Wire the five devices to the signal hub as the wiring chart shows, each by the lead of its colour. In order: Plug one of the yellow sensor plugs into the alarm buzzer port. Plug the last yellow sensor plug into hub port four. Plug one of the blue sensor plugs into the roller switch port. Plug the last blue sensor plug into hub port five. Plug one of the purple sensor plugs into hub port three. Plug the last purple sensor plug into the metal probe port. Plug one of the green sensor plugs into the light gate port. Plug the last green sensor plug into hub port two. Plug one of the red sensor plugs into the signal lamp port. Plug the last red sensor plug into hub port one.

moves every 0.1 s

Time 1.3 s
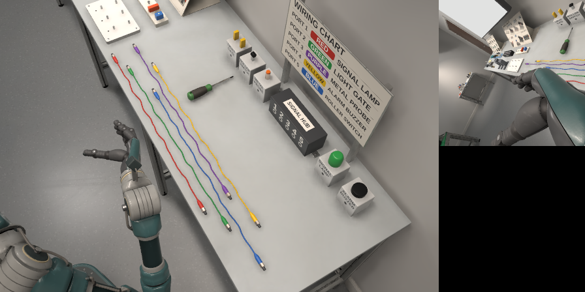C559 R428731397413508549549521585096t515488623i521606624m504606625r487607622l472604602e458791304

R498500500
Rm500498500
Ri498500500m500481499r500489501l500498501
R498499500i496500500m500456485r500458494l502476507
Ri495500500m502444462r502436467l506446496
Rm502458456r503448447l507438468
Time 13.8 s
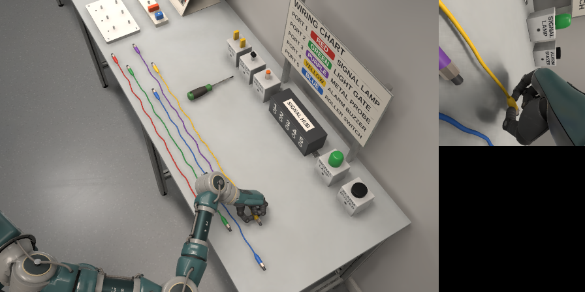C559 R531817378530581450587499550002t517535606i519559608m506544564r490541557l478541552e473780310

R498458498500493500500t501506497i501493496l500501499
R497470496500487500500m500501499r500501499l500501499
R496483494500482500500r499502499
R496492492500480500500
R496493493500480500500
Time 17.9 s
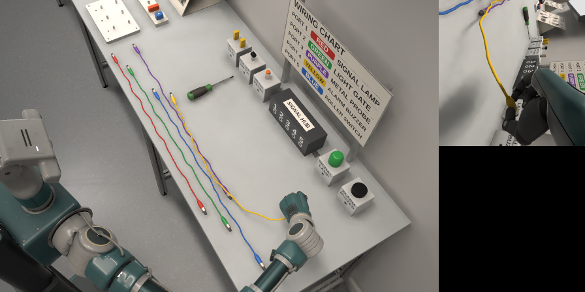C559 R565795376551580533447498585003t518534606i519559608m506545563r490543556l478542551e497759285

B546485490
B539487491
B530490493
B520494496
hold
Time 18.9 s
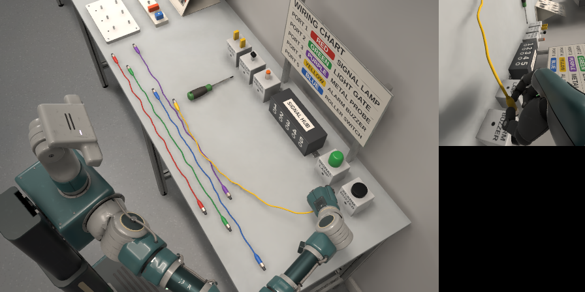C559 R582795380552580531450498587003t518534606i519559608m506545563r490543556l478542551e512759291

hold
hold
R502508501
R506519503500499500500
R512533505500498499500
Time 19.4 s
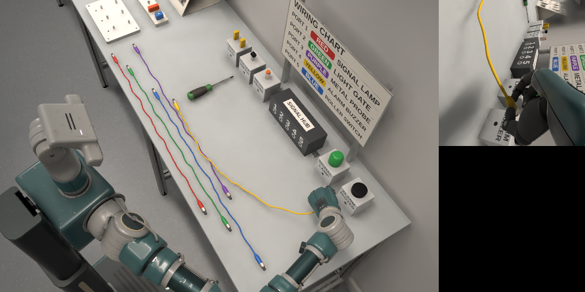C559 R584799381551580532449498586003t518534606i519559608m506545563r490543556l478542551e513761293

R515538505500498499500
R515536506499498499500
R515528506499498499500
R514515508i501491495
R513505508i501492495
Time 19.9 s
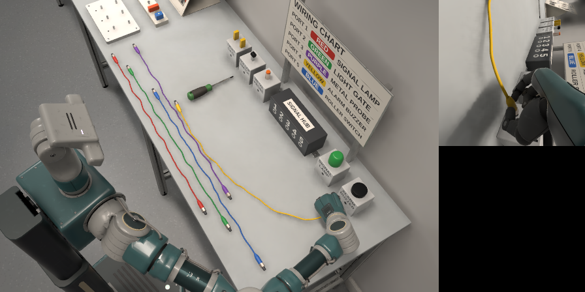C559 R592814383551580533447500585003t518534606i519559608m506545563r490543556l478542551e517770302

R508499506
hold
R499498500
hold
hold
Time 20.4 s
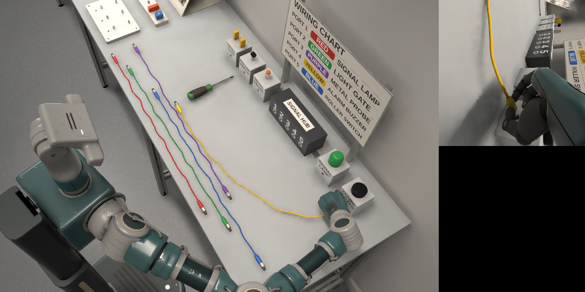C559 R595815385551579533447500585003t518534607i519558608m506545563r490543556l478542551e518771305

R500499501
R502500501
R503500502
R503499502501501499500
R502499503
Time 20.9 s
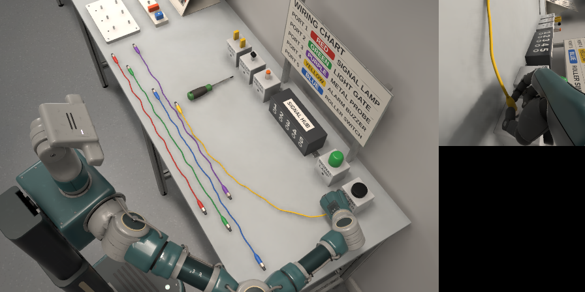C559 R596815386552579533447500585003t518534607i519558608m506545563r490543556l478542551e519771307

R502499502500500500500
hold
hold
Rt500510495i502490494
Rt500512494i502488493
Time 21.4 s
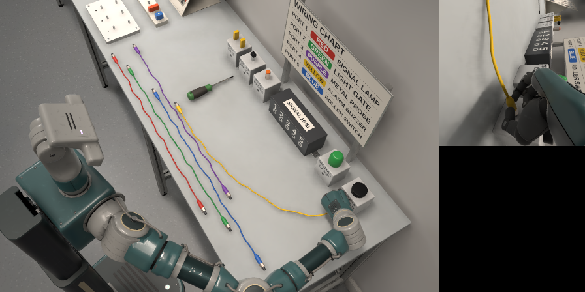C559 R597815386551579533447499585003t518534607i519558608m506545563r490543556l478542551e519772308

Rt500514493i502487492
Rt501515492i503486491
Rt501516492i503485490
R499499501t502518491i502484489
R503499502t502518490
